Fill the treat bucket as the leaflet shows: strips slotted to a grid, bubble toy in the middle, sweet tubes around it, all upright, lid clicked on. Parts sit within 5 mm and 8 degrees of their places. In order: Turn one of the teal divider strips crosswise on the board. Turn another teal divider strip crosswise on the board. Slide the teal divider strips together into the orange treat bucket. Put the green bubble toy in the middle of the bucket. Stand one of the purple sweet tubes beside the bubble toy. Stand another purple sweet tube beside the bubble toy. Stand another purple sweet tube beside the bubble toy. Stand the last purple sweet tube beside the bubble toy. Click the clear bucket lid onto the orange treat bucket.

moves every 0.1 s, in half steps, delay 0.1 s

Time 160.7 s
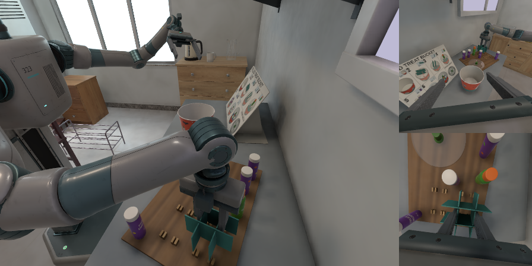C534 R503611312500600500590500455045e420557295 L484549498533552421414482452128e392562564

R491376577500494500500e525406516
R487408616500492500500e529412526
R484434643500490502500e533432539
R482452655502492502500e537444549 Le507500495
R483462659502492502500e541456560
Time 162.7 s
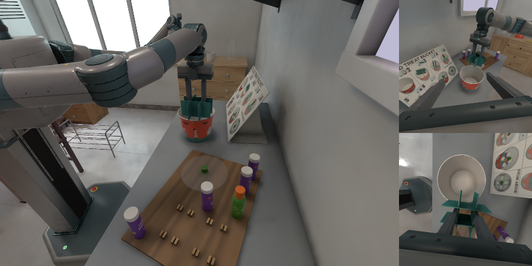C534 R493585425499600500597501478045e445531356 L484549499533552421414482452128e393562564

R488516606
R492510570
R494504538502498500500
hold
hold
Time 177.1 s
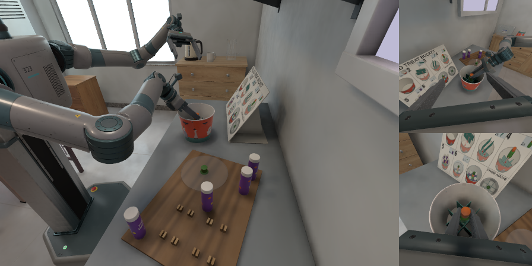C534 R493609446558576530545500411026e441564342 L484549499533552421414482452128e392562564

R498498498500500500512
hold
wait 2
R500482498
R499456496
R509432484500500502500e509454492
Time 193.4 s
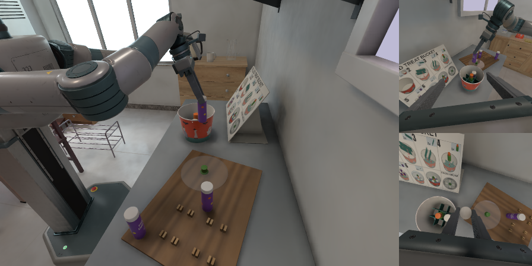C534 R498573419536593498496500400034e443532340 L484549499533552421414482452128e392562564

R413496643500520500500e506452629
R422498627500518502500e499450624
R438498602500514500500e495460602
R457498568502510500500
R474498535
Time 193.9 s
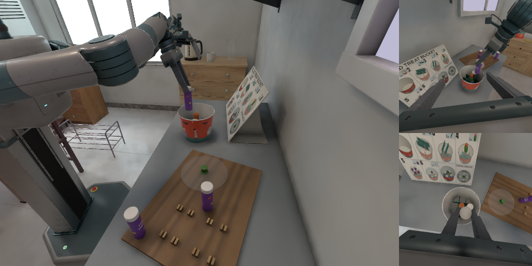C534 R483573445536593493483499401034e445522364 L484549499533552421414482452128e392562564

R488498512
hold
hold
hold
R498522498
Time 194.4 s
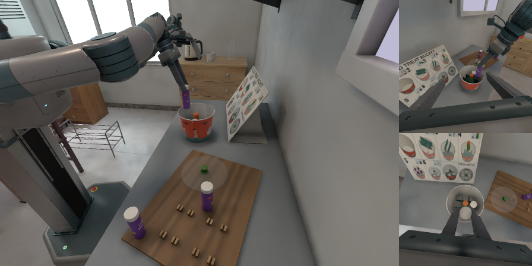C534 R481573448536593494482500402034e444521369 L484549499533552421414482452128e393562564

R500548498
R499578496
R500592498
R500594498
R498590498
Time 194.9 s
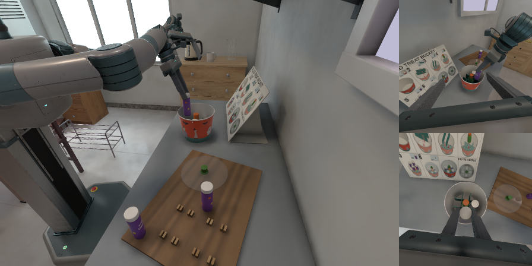C534 R481585448536593494482500402034e445527368 L484549499533552421414482452128e392562564

R498584498500500500500
R497582496
R497580496
R498576498
R498568498
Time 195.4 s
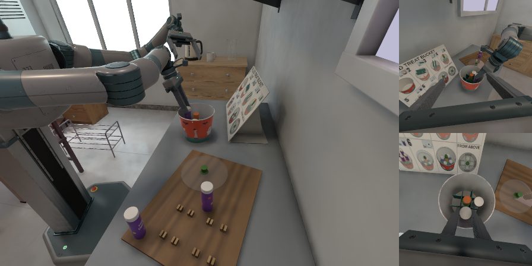C534 R481602448536593493482500402034e446538368 L484549499533552421414482452128e392562564

R498554498
R498536498
R498518498
hold
hold
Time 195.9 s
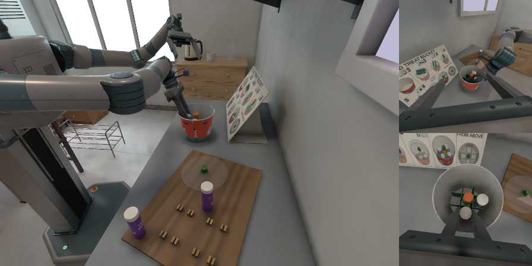C534 R481611448536593494482500402034e445544368 L484549499533552421414482452128e392562564

hold
hold
R497498496500500500510
hold
hold
hold
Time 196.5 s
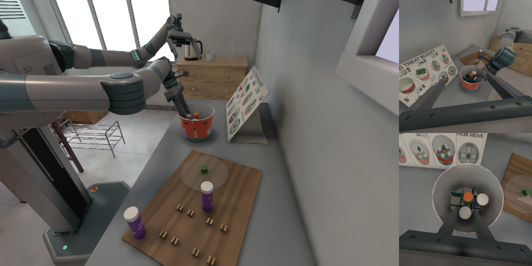C534 R481611448536593493482500402044e445544368 L484549499533552421414482452128e392562564

R498494498
R498470498
R499442496
R501418482
R505410459500500498500
R513418421499500494500
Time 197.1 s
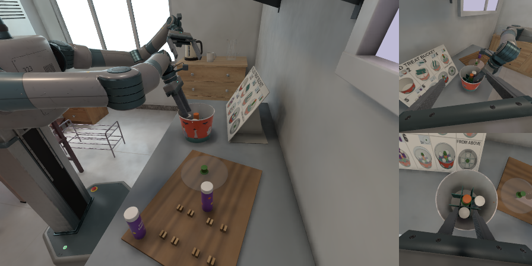C534 R482603447536593493482500402044e446541367 L484549499533552421414482452128e392562564

R521430385498500490503
R526444356498498490500
R528454343498498488503
R529464337498498488500e473478352
R529476337498500488503
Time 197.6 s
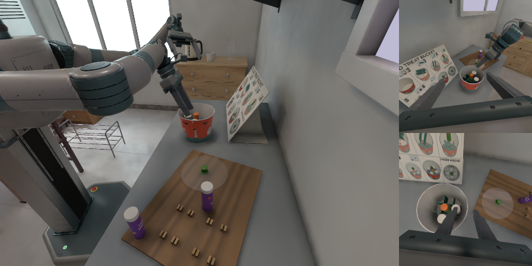C534 R486591423542591493483501401049e444533347 L484549499533552421414482452128e393562564

R529490335496500489500
R529502335496500489500
R529516335496498489500
R529524337498498488500e437524367
R529530337498498488500e429526370
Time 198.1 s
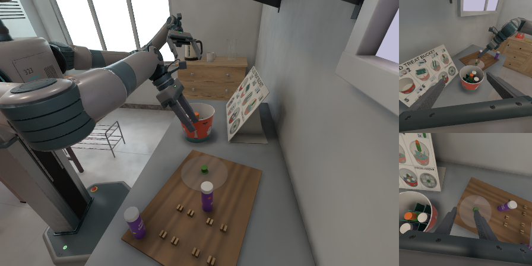C534 R492590391549587492484500401052e436533318 L484549499533552421414482452128e393563564

R527530337498500488500e424522379
R527532337498500486500e417524382
R527532337498500486500e415522395
R528530343498498488500
R526528354498498488500
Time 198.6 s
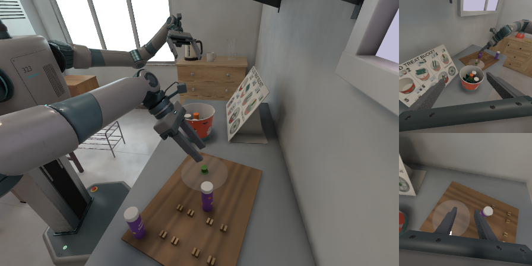C534 R498597359557582491485500401052e420537293 L484549499533552421414482452128e392562564

R520522379
R513516409499500492500
R507508446
hold
hold
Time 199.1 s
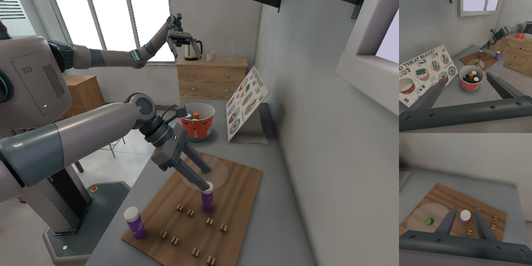C534 R502601339561579491485500401052e407541279 L484549498533552421414482452128e393562564

R500498498
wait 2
R498520500
R498540502
R498558502
R498556502e510522510
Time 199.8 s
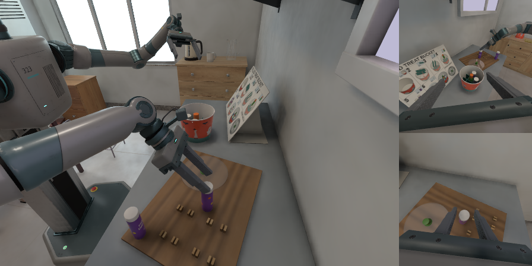C534 R502603338561579491485500401052e406542279 L484549499533552421414482452128e393562564

R498540500
hold
hold
hold
hold
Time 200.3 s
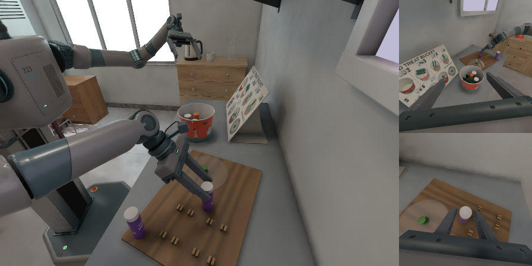C534 R502611338561579491485500401052e407545280 L484549499533552421414482452128e393562564

R498498500500500500460
R498498500500500500460
R498498500500500500460
R498498500500500500490
R498484502500498500490
R497464507500498500490
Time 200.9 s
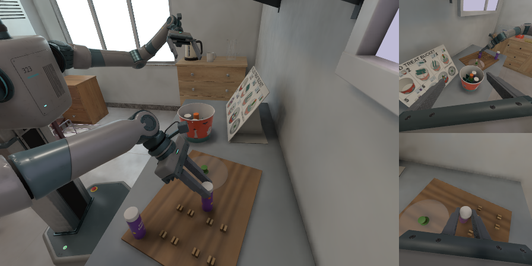C534 R502611338561579491485500401034e407545280 L484549499533552421414482452128e392562564

R497442529500490498500
R495430566500478498500
R493424603500464500500e531466525
R494420631500454500500e538464532
R490418646500448500500e544460543
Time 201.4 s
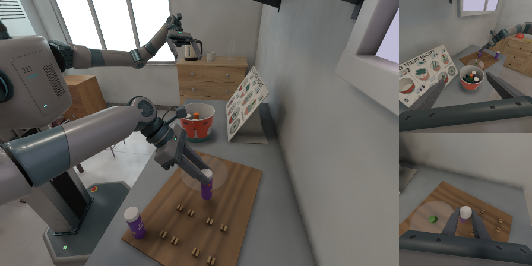C534 R502602346562578497495500400034e409541281 L484549498533552421414482452128e392562564

R490416654500446500500e549462548
R488414656500444500500e549462550
R488418654500444500500e553462560
R488422656502444500500e554462566
R487428661502444500500
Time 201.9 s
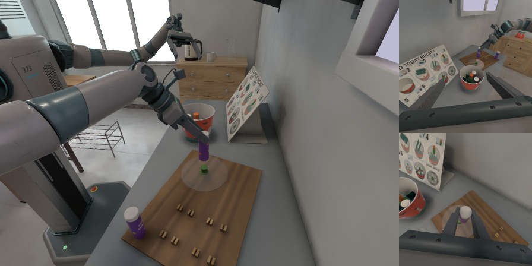C534 R501586376559579518531499405034e418533290 L484549499533552421414482452128e392562564

R486440665502442500500
R484452667500442500500
R484466669500442500500e562488599
R483476671502444498500e561494607
R483486673502444498500e558500612
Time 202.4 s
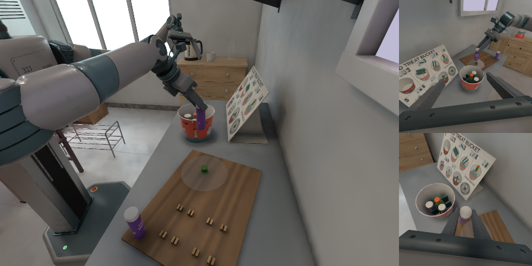C534 R498575409547579539565500424034e429528306 L484549499533552421414482452128e392562564

R481490672502446498500
R482494667502446500500
R481496660502450500500
R483498639502456500500
R486498610502464498500
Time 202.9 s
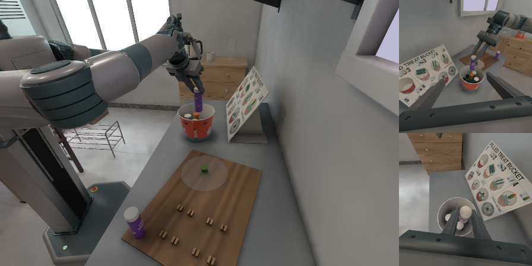C534 R496573443529579554588500453034e440528329 L484549499533552421414482452128e392562564

R490496573502476498500
R492498538502486500500
hold
R496498503
hold
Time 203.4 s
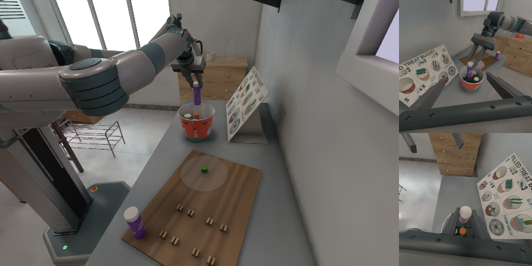C534 R494573458520579559595500469034e444531342 L484549499533552421414482452128e392562564

hold
R498522498
R497548496
R497578494
R497592496
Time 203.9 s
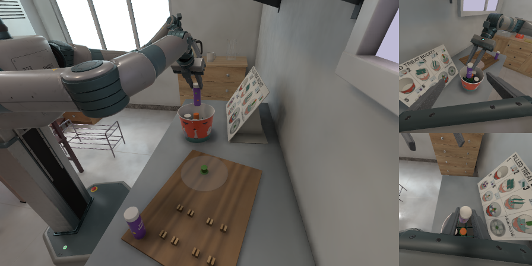C534 R494576458519579559595500469034e444532342 L484549499533552421414482452128e392562564

R497594496
R498590498
R498584498e498544502
R498580498e499542506
R497578496
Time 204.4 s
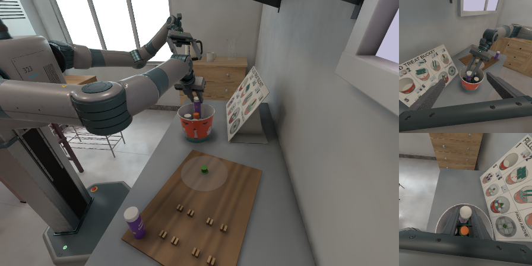C534 R494594458519578559595500469034e444543342 L484549499533552421414482452128e392562564

R497576496
R497568496500500498500
R498558498
R498536498
R498518498
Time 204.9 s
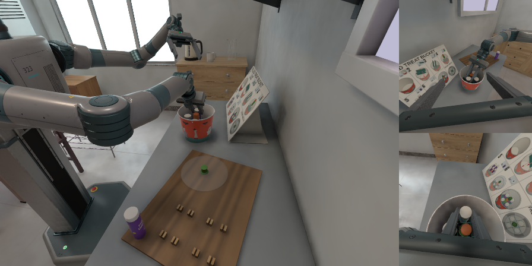C534 R494608458519579559595500469034e443551342 L484549499533552421414482452128e392562564

hold
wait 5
R497498496
hold
hold
R497498496500500500510
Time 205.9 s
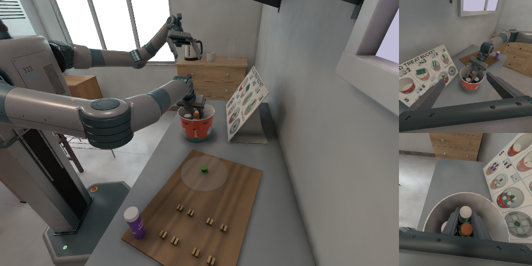C534 R494612458520578559595499469034e443552342 L484549499533552421414482452128e392562564

hold
hold
hold
R498482498
R498454498
R496428487500502500500
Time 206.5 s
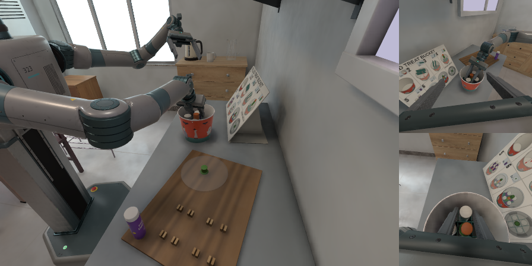C534 R494611458519579559595500469044e443552342 L484549499533552421414482452128e392562564

R488412468500506500500
R478420433500512500500
R467436392500520500500
R458456361500526502500
R453466342498530502500e447468357
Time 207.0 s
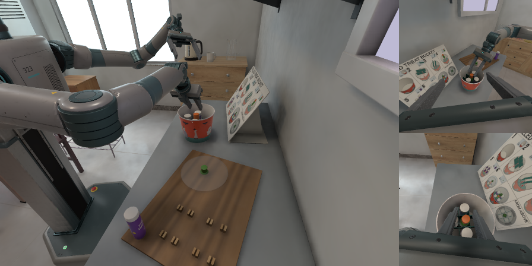C534 R491596447524579557593499462044e441544333 L484549499533552421414482452128e392562564

R450472336498530502503
R449472334498530502500
R447476335498532502500
R449476334498532502500
R449480332498532502504e401486373
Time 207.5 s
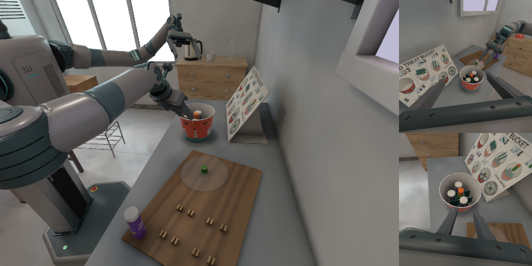C534 R481591415535579550582500443047e429539304 L484549499533552421414482452128e392562564

R449486332498532502500e397488382
R447494333498532502500e387492385
R447504333498532502500e378502389
R447512333498532502503e371504398
R447522333498532502500e364506406
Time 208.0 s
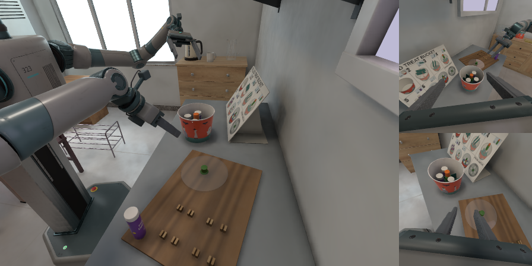C534 R472589382545579541568500427054e407537280 L484549499533552421414482452128e392562564

R447528333498532502500
R447530335498530502500
R447532335498530502500
R450530336498530502500
R450532338498532502500
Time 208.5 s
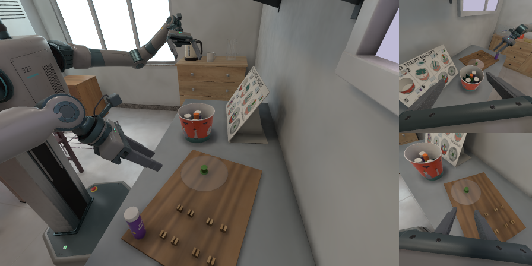C534 R461595349551580531551500414054e378538262 L484549498533552421414482452128e393562564

R451530344498530502500
R454526364498528500500
R463520391498522500500
R473514425498516500500
hold
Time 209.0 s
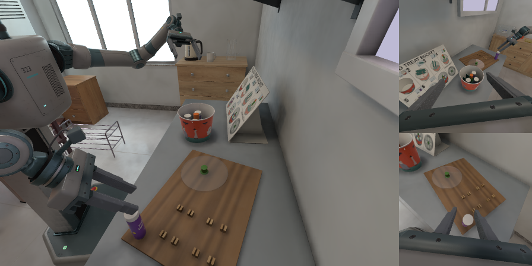C534 R453600322556581520534500406054e351538255 L484549498533552421414482452128e393562564

R493502483
hold
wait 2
R498498500
hold
hold
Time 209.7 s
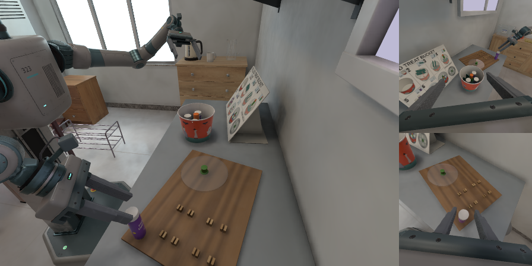C534 R452601318556581518531500405054e346537255 L484549498533552421414482452128e393562564

R499500504
hold
hold
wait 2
R498518502
R497538505
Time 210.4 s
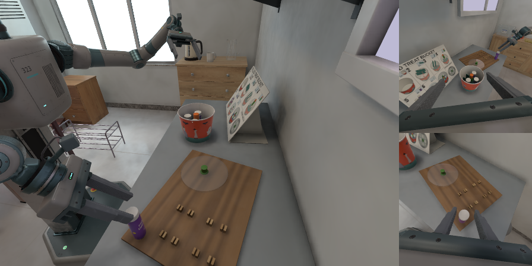C534 R452601318556581518531500405054e347538255 L484549498533552421414482452128e393562564

R497554505
R496554503
R498540500
hold
hold
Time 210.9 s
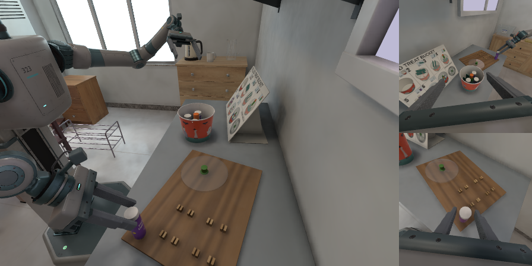C534 R452611319556581518531500405054e348538255 L484549498533552421414482452128e393562564

hold
hold
R498498502500500500460
R498498500500500500460
R498498500500500500460
R498498500500500500490
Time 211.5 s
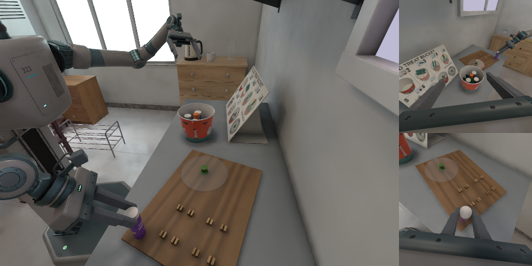C534 R452611319556581518531500405035e349538255 L484549498533552421414482452128e393562564

R499484504500500500490
R502462510500500500490
R512444534500502500500
R526440569500506500500
R540442605500510500500
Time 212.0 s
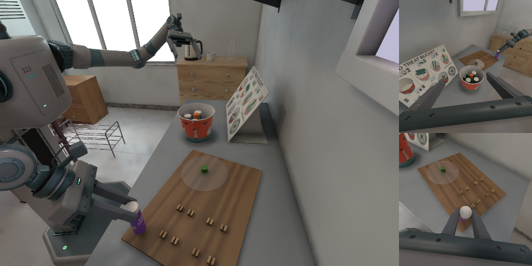C534 R453606321556581518531500405034e349538255 L484549498533552421414482452128e393562564

R553442631500512500500e665504539 Le504500497
R559442644500512500500e686496555
R560438650500512498500e695486574
R558438650500512498500e692482591
R557438653500512498500e689478610
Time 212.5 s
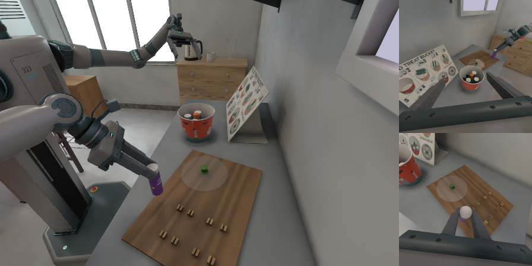C534 R463596344556581514524500403034e379539263 L484549498533552421414482452128e393562564

R558440650500512498500e680472625
R559440652500514498500
R559440652502514498500
R559440652502514500500
R559442652502512500500e620462656
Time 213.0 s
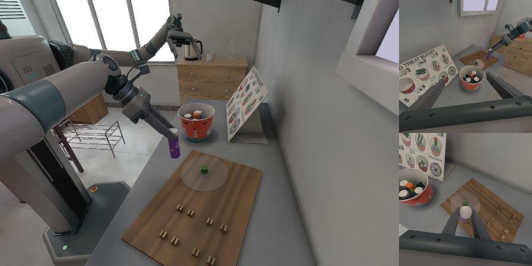C534 R476584377558581508514500401034e414533286 L484549499533552421414482452128e393562564

R559448652500512500500e607460664
R559456654500512498500e594466671
R559464656500512498500e580472671
R562472658502512498500
R561482656502512498500
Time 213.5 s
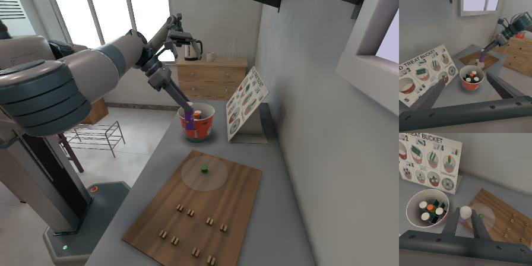C534 R489575408558581503506500400034e436526318 L484549499533552421414482452128e392562564

R561488654502512498500
R558494648502512498500
R551496631502512498500
R542498604
R528498570502506498500
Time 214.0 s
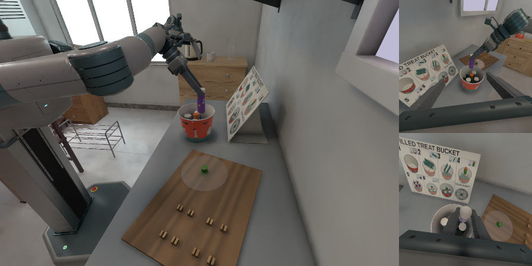C534 R500573438558582498497500400034e444524353 L484549499533552421414482452128e392562564

hold
R506498511
hold
hold
hold
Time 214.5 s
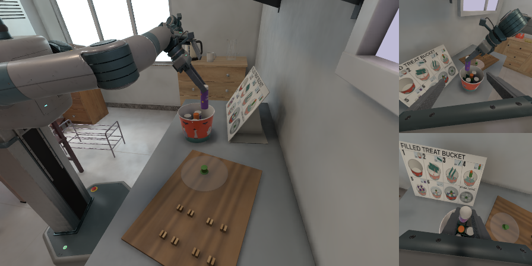C534 R503573444558581497495500400034e445524363 L484549499533552421414482452128e393562564

hold
hold
R497498494
hold
hold
hold
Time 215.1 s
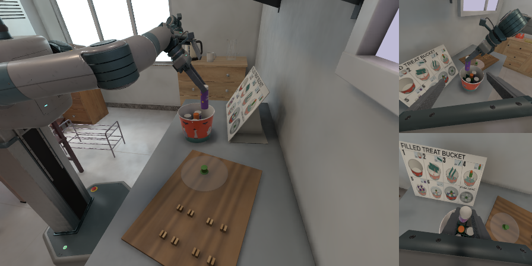C534 R503573444559581497495500400034e445524363 L484549499533552421414482452128e392562564

hold
R499522496
R501548494
R501578494
R501592494e505550503
R497596496
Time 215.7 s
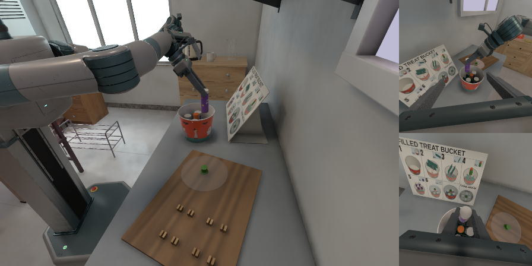C534 R504577444559581497495500400034e445528362 L484549499533552421414482452128e393562564

R498590498
R496584499
R498578498
R497580496
R497576496
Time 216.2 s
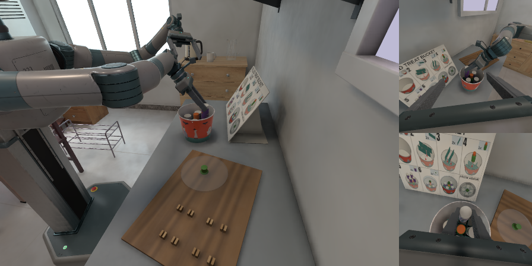C534 R504597444558581497495500400034e446538362 L484549499533552421414482452128e393562564

R498568498
R498556498
R498536498
hold
hold
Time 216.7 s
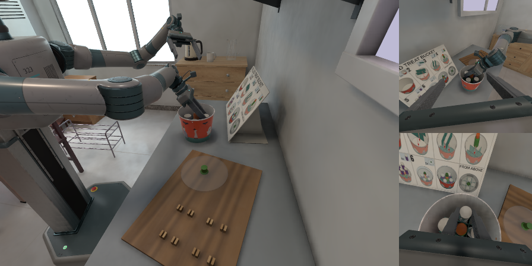C534 R504611444558581497495500400034e445546363 L484549499533552421414482452128e393562564

hold
hold
R498498498500500500510
hold
hold
hold
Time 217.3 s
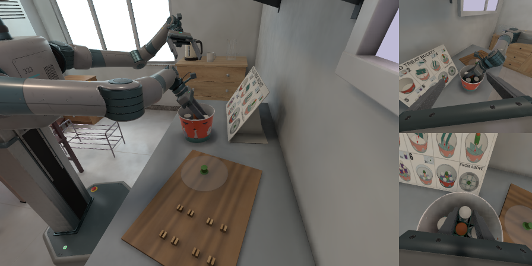C534 R504612444558581497495500400044e445547363 L484549499533552421414482452128e393562564

R497482496
R497454496
R498422490
R498398476
R496398444
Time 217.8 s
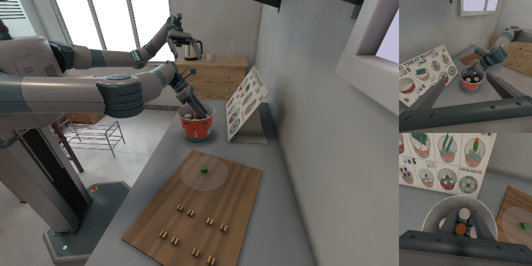C534 R504605443559581497495500400044e446544362 L484549499533552421414482452128e393562564

R493414402500502498500e495444410
R493448363
R491484341
R492522337500502498500
R491556341498504498500
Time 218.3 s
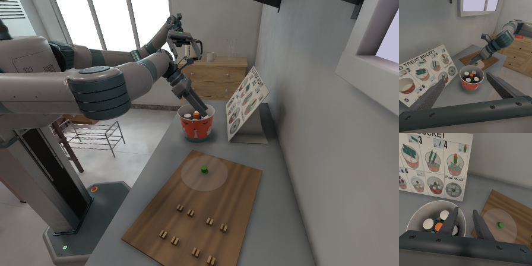C534 R503592422560580497494500400044e444535344 L484549499533552421414482452128e393562564

R490578347498504498500
R491590351e452552376
R491592355500502498500e447548381
R492590359500502498500e445546394
R491580378499502496500e448540408
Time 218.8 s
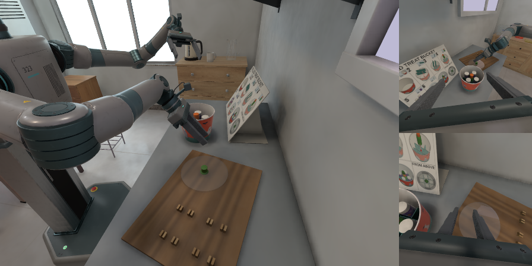C534 R502608392561579495493500400044e436543317 L484549499533552421414482452128e392562564

R491564402500502498500
R495542434
R496524462
hold
R497502494
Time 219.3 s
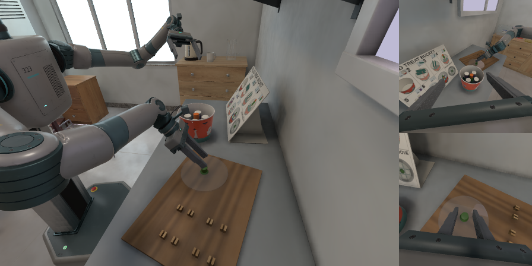C534 R501619376562579495492500400044e427549303 L484549499533552421414482452128e392562564

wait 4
R498498500
hold
hold
R498520502
R498542502
R498558502
